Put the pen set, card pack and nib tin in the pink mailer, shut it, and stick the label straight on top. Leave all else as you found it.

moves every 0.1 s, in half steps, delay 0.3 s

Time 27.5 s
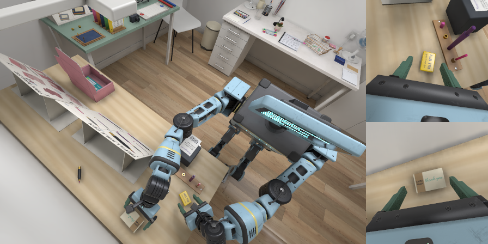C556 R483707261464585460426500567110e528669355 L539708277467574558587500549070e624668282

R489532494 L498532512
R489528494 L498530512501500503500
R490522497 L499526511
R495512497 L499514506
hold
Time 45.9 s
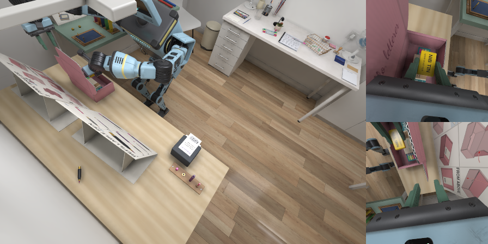C556 R353658450505600496439500420036e363637520 L393690443448576538559500580039e498647419

L495554493
L498552495
L499540497
L500530500
L499524502500500500513
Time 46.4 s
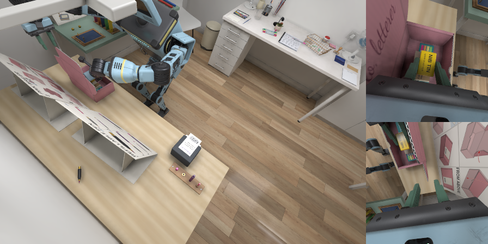C556 R353658450505600496439500420036e363637520 L392703442449577539559499580039e496653419

L500514500
L500504500
hold
hold
hold
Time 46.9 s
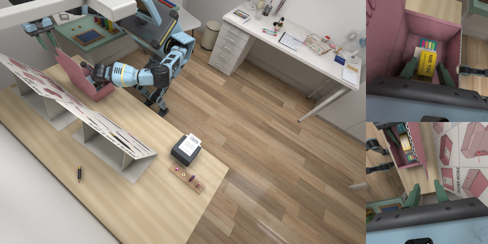C556 R353658450505600496439500421036e363637520 L392707442449577538559500580052e496655418

L502482501
L502460501
L506436501498498499500
L516418500496496495500
L536412497489492491500e530426512
L554416493484490487500e539416517
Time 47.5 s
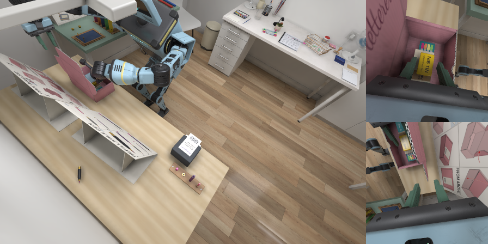C556 R353658450505600496439500421036e363637520 L393699442449577538559500581052e497651419

L561420481482490479500e534424521
L562420466481492472484e517448519
L556428449481494464500e491478513
L547436432480498462500e465492513
L532442417483504461500e444488524
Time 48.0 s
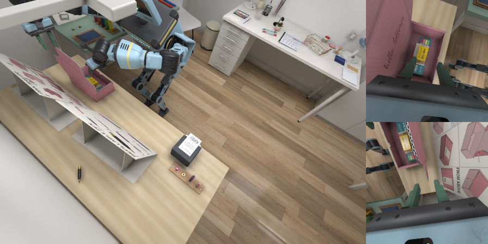C556 R353658450505600496439500421036e363637520 L408674437462590521552502585037e505633423

L515452410485506464500
L498464417487508474500
L486478426489510483500
L483486436491510488500
L481492451492506493500
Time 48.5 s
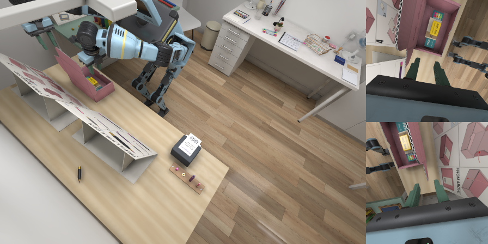C556 R353658450505600496439500421036e363638520 L413660415490599508555499583036e491629430

L487496470495504497500
L493500487
L498502495
hold
hold
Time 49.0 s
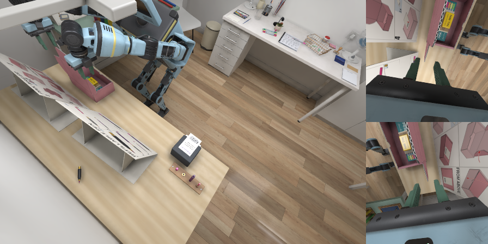C556 R353658450505600496439500421036e363638520 L410658406495600504559500581036e477631438

hold
R503512499500498500500 L500514500
R505528496 L499528497500502500500
R506540494 L499540497e516506484
R505546496e483514511 L498546499
R505550498e481516514 L499548502
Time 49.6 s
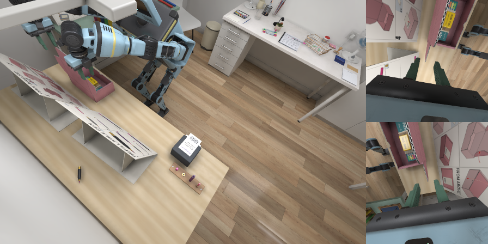C556 R353661450505600496440500420036e362639520 L410661406495600504559500580036e478632436

R504548497500500500497e483520514 L499546502500500500497
R501542498 L497540501
R501530498500500500497 L497530501500500500497
R502516501498500499497 L499516502500500500497
R502506501498500499497 L502506501500500500497
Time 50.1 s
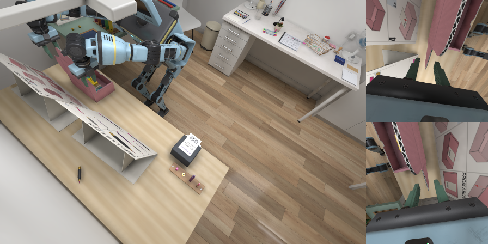C556 R354673449505600496440500420033e358644523 L410673406495600504560500580033e482635431

R503500504500508500497 L503502504500492500497
R504498505500520500497 L503500506500480500497
R507498508500532500497 L506498510499468502497
R512498511500542500497 L508498514499458502497
R516498513499546502497 L509498516499454502497
